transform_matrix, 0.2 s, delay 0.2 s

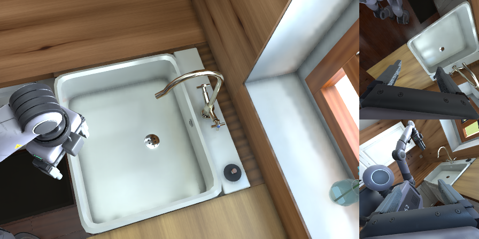R 381 -113 1309, -32 95 -7, 87 27 -41, 94. L 312 456 1358, 2 1 -100, -3 100 1, 89. Camera 550 338 2037, -10 40 -91, 88 46 11
right matrix: 0.367 0.874 -0.319 0.381 0.189 0.265 0.945 -0.113 0.911 -0.407 -0.068 1.309; gripper: 0.094
left matrix: -0.999 -0.026 0.023 0.312 -0.025 1.000 0.015 0.456 -0.023 0.014 -1.000 1.358; gripper: 0.089

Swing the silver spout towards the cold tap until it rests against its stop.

right matrix: 0.366 0.874 -0.319 0.381 0.190 0.265 0.945 -0.113 0.911 -0.407 -0.069 1.309
left matrix: -0.962 -0.200 0.188 0.320 -0.183 0.978 0.102 0.538 -0.205 0.064 -0.977 1.323; gripper: 0.082
